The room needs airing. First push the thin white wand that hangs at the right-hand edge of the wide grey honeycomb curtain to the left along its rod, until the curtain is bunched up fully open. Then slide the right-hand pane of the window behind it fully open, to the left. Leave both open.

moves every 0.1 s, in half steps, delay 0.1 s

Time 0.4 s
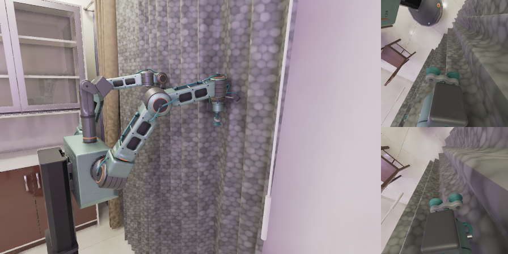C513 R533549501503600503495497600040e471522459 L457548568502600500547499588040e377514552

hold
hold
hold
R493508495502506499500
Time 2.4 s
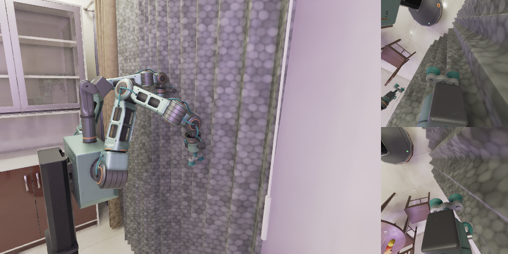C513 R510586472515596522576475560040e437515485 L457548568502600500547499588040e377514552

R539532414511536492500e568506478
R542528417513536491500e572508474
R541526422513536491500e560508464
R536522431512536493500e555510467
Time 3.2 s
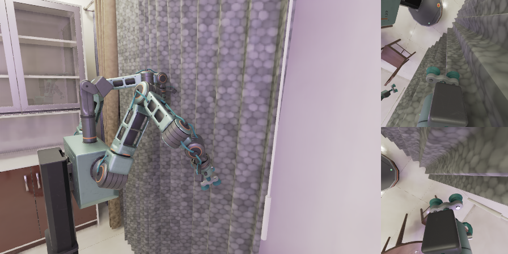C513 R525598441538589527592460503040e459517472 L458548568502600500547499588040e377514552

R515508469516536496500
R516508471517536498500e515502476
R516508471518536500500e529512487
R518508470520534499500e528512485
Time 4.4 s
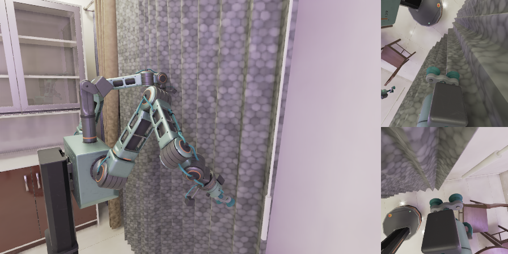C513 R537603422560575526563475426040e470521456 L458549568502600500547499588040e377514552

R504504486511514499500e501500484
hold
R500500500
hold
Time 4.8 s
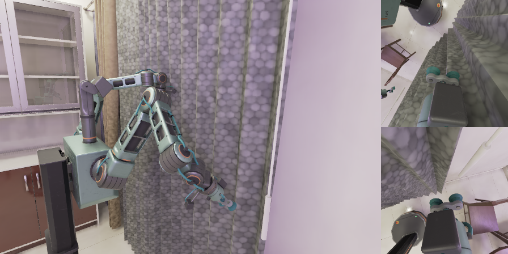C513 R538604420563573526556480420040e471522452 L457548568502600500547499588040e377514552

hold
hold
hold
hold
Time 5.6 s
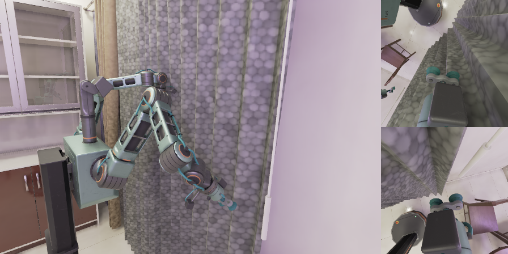C513 R538604420563573526556480420040e471522452 L457548568502600500547499588040e377514552

hold
hold
hold
hold
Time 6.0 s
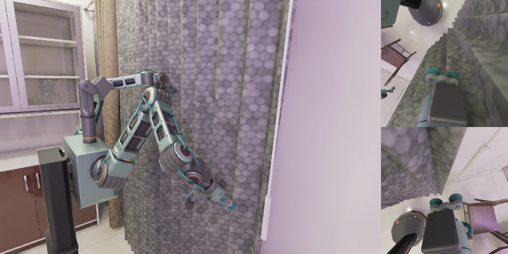C513 R538604420563573526556480420040e471521452 L457548568502600500547499588040e377514552

hold
hold
hold
hold
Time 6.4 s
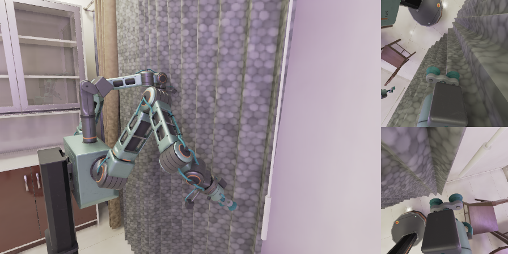C513 R538604420563573526556480420040e471521452 L457548568502600500547499588040e377514552

hold
hold
hold
hold
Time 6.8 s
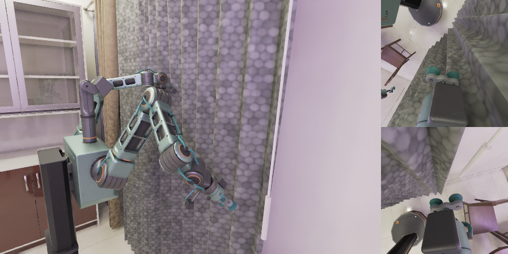C513 R538604420563573526556480420040e471521452 L457548568502600500547499588040e377514552

hold
R511504487500502500500 L493514495499506498500
R526510473500506500500 L485530488501512497500
R547516455501508502500 L476546481502520495500e467490524
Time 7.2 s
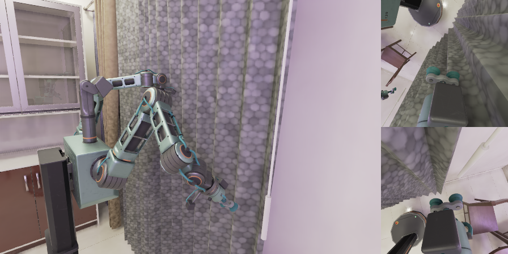C513 R540604418563573525556480419040e471522452 L456551568502600500549499587040e376513553

R563522440500510504500 L469558476501524493500e461490541
R573528428500512504500 L465564473502526495500
R576530426499512503500 L465566473502528495500
R577528423499514503500 L465564476503528492500
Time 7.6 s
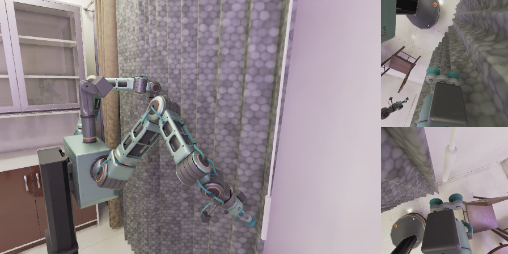C513 R553609405563575521550482415040e479528442 L450563562507600500564495577040e368511560

R578528425499514503500 L466560477503526492500e473504560
R577526435499512503500 L467556481503526494500e484510565
R571524451500510500500 L470552486505528493500e492514563
R565516482 L473548492506528495500e492516554
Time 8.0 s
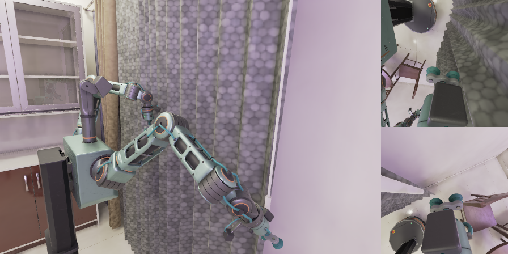C513 R570615391562577516543483411040e488540429 L443576558512599501577489562040e361512572

R556506511501504497500 L474544498506526495500e495516546
R543500534501504497500 L474540502508526494500e495514543
R528496549502502499500 L474536507508526494500e496514540
R501496558503500501500 L475534509509524495500e498516539
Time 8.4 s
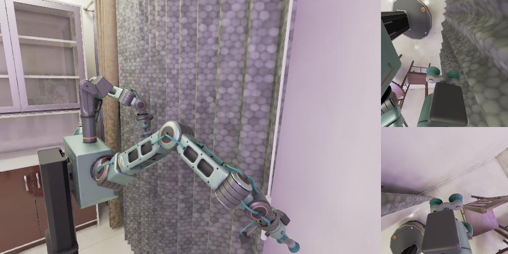C513 R581617394563576515540484410040e492547426 L438585557518598504587482545040e360515583

R475500560502502504500 L477534508511524494500e499518537
R459498564502500504500 L479532507511526494500e500518534
R448498568500496504500 L477530508511526494500e496512527
R439498577500492504500 L479528507512526496500e500512525
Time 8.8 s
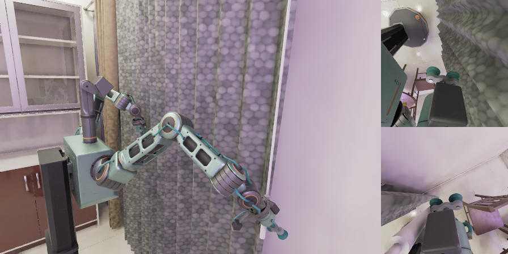C513 R575617407562577516541486410040e491541437 L433592558523597508593476527040e359519591

R434498585501488506500 L481524508510526497500e505516527
R432500590503486505500 L483524507511526499500e502514521
R433500592502486504500 L485522506511526499500
R430500591502486504500 L487518505509526500500
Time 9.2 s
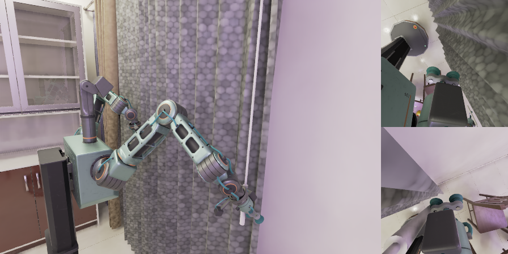C513 R563617423558579520547487413040e486533451 L430597560526596510596473509040e359522596

R430498591503486505500 L487516505510526502500
R430498591503484505500 L487514505510526502500
R433500592502482504500e463480562 L490510503508526503500
R433500592500480504500 L493508504508526503500
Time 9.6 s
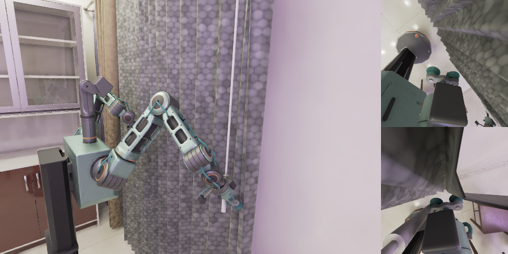C513 R546617444553580528558490419040e477526464 L427601561528595512595474486040e358522597

R434500593500476504500 L494508505509526504500
R432500594500470504500 L493506504509526504500
R433500592500466504500 L494504501507526505500
R432502590499464503500 L494502501507526505500
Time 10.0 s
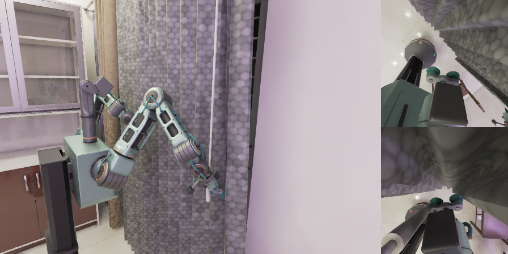C513 R532617464545581537572491431040e468523476 L426602562528595513591478466040e357522597

R433502592501462502500e462494540 L495502503506526503500
R433500592502462499500e466496538 L495504503506528503500
R434500593504460498500e465496536 L495504503507528505500
R432500594504460498500e465498532 L495504503507526505500
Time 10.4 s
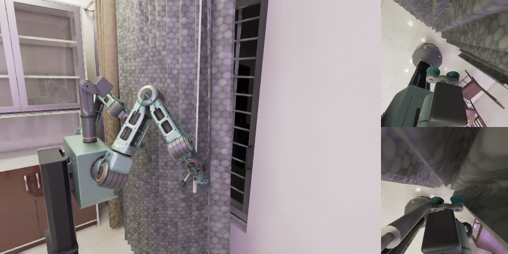C513 R520617481535582546586491450040e460522485 L425603562528595512584482450040e357522598

R433502592504460498500e463500533 L495504503507526505500
R432500590505460497500e466502534 L494502501508526503500
R429500589506460499500e466506534 L494502501508526503500
R428500590504460500500e466498520 L494502501507528505500
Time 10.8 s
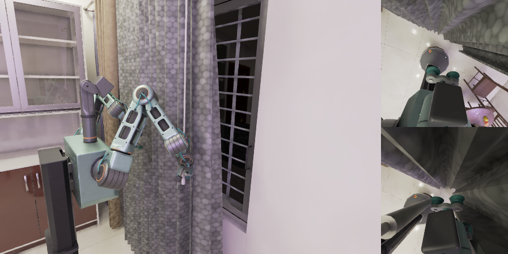C513 R504617503520580557598490480040e452522493 L424604563527595513572489431040e356523598

R425500589504460500500e465490502 L491504500507528505500
R427500588505460502500e472486490 L491504500507526505500
R428500587506460503500e483488484 L493502499506526503500
R428500587508460503500e492490484 L494502501506526503500
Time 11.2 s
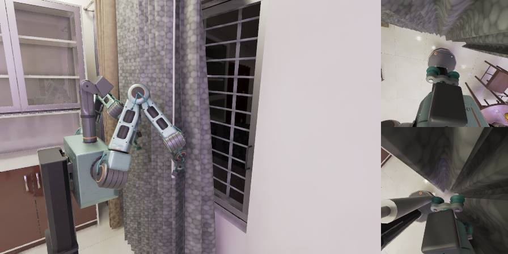C513 R489618522502578563599491508040e444521495 L423605563526596513557495418040e356523599

R429500589510460502500e501492484 L495504503507526505500
R428498590512460501500e512496485 L493504504507526505500
R429498589513462500500e520502494 L492502502506528503500
R432498585514464502500e527506499 L494502501506528503500
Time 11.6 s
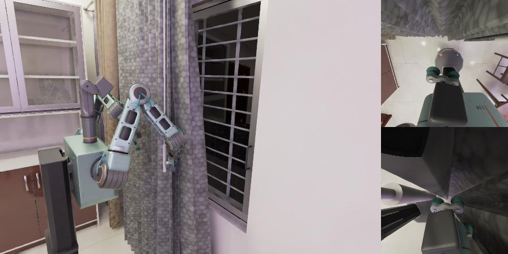C513 R474618541483574565593490535040e444519492 L422605564525596512540502408040e356523599

R440498579514468502500e530510502 L495504503506526503500
R457498561513478500500e522510507 L497504504506520503500
R472500542509486500500e513510511 L496502502504514503500
R483498520
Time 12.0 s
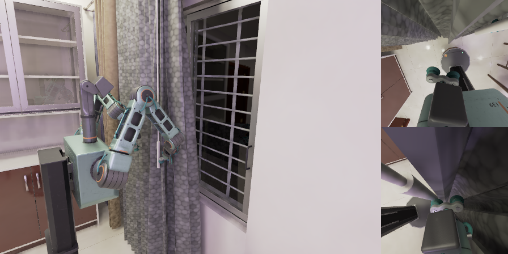C513 R463618555469568567584486552040e448521493 L421606564525596513523507403040e356524600

R492498506503498501500
hold
hold
hold
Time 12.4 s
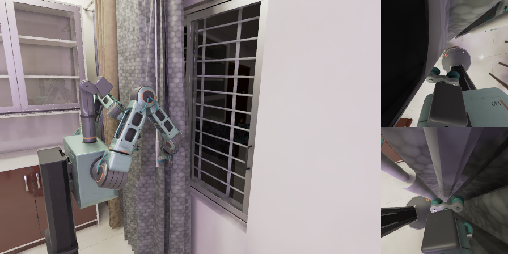C513 R462618557467567567583486554040e449522494 L421606564525596512522507403040e355524600

hold
hold
hold
hold
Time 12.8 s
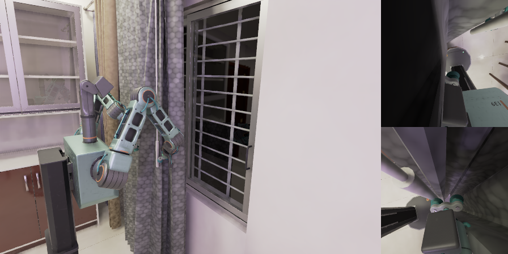C513 R462618557468567567583486554040e449522494 L421606564525596512522507403040e355524600

L500500500
hold
hold
hold
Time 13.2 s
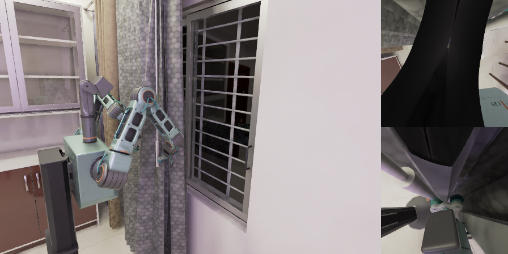C513 R462618557468567567583486554040e449522494 L421606564525596512522507403040e355524600

hold
hold
hold
R500500500
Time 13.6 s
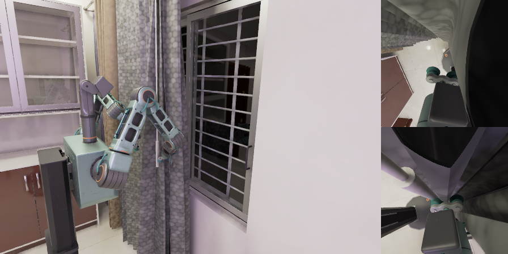C513 R462618557468567567583486554040e449522494 L421606564525596512522507403040e355524600

hold
hold
R510498484497502499500
R521494466494506497500 L501500497
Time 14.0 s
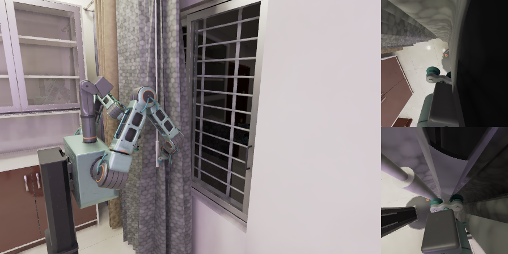C513 R462618557468567567583486554040e450522494 L421606564525596512522507403040e355524600

R535492441490512498500 L511502487502500499500
R543490423487520500500 L526506473504500495500
R545492413485526506500 L547510453506500490500
R543492414485532510500e491480457 L563514435506498486500e581484439
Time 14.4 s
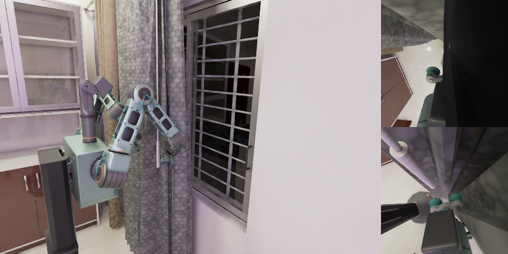C513 R470616544476572565589489545040e449518487 L424607561527595514522508403040e359522597

R541492420487534514500e490484460 L573518428507498483500e592488425
R539492423487534514500 L576518426509498482500e591492411
R535492425487536514500 L577518423509498482500e587498403
R536492427489536513500 L576518422509498482500e580504399
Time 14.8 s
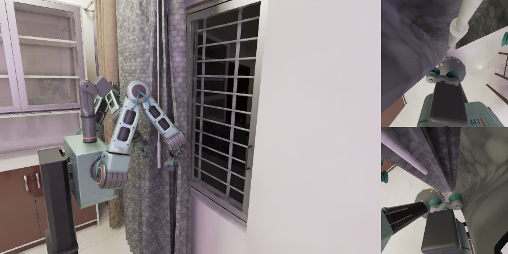C513 R477615529483576563597500526040e447515478 L438610547536591519524511404040e377519582

R537494433491536514500e493492474 L576518422509498482500
R537496442493536513500e492500502 L577518428507498483500
R538500455494538510500e492506531 L574514452505498484500
R538502469497538508500e500506530 L567510481505496488500
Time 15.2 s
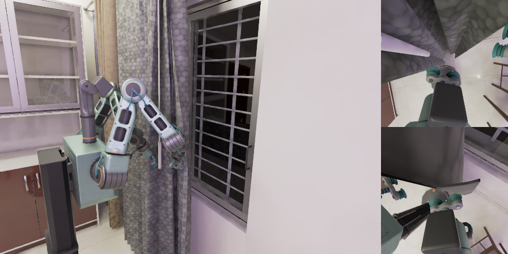C513 R486613513494579562599512495040e445513473 L456615529547585526528513405040e393522560

R537504480501538506500e509506513 L557504510503496492500
R537506485504538507500 L549502529501496497500
R536508488505538506500 L532500544499496498500
R537508489507538505500 L514500553502494499500
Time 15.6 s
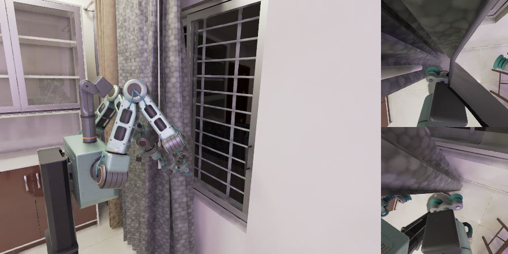C513 R495614508507578562593518468040e447514476 L468616532549582529532514406040e400526555

R537508492508538507500 L488502558502494499500
R535506493511538508500 L466500561500494500500
R537506492513536507500 L454500563500490500500
R536508490513536507500 L449500567500486500500
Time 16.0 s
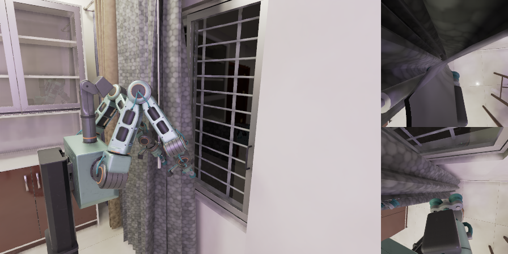C513 R503616506520574564580526445040e451515475 L465616544548582531536514408040e398525562

R537508489514536506500 L442500575499480503500
R537508489516536505500 L436500585497474504500
R537508492517534507500 L431500593497472504500e455492560
R535506493518534509500 L429500594496472502500e453496561
